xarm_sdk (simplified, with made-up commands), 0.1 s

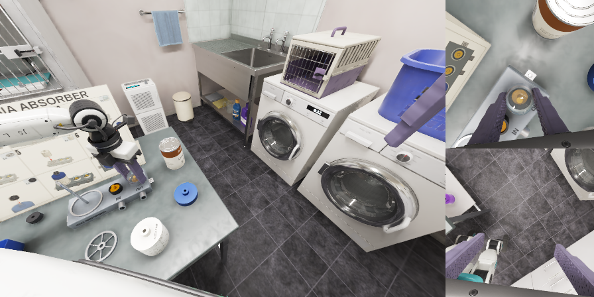R 404 -308 335, 0 0 -100, 0 -100 0, 128. L 377 387 55, 0 0 -100, -1 -100 0, 47. Base. Camera 149 17 508, 69 15 -71, 21 -98 0
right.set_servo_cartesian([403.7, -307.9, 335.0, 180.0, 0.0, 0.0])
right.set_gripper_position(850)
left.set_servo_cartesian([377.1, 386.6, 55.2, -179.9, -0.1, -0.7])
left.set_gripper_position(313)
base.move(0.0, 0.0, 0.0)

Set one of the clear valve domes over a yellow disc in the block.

right.set_servo_cartesian([404.0, -307.6, 335.1, 180.0, 0.0, 0.0])
left.set_servo_cartesian([377.1, 386.7, 53.3, -179.9, -0.2, -20.9])
left.set_gripper_position(270)
base.move(-0.1, 0.0, 0.0)
